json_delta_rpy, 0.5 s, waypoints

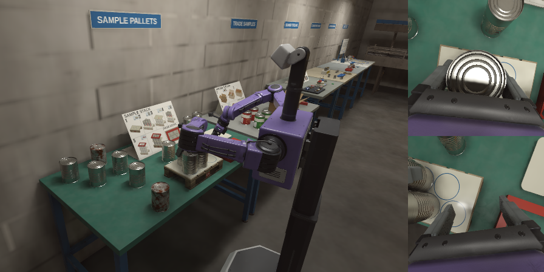R 496 -200 154, 44 13 -89, 27 -96 0, 94. L 568 -6 140, 44 -8 -90, -19 -98 0, 94. Base. Camera -91 1120 847, 39 -82 -42, -89 -46 6

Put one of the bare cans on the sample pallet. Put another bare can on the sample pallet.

{"right": {"position": {"x": -0.6, "y": 0.0, "z": 0.1}}, "left": {"position": {"x": -32.9, "y": 14.4, "z": 70.5}}}
